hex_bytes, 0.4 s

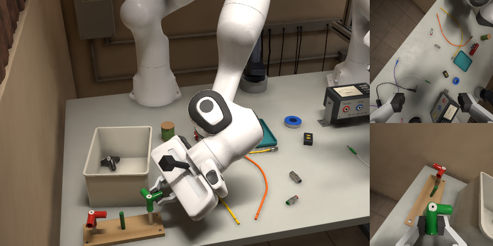R -68 670 728, -81 48 -33, -50 -27 83, 15. L 470 459 888, -43 90 -5, -71 -30 63, 80. Camera 759, -1 55 84, 100 1 0

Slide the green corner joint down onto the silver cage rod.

7477C486C800800800FFF800801800800800800000
